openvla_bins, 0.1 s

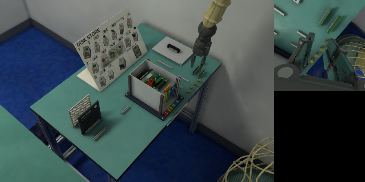R 324 -149 1504, -4 63 77, 93 31 -20, 32. Base. Camera 1187, 0 -64 -77

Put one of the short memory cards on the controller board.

140 128 140 129 139 141 73 128 128 128
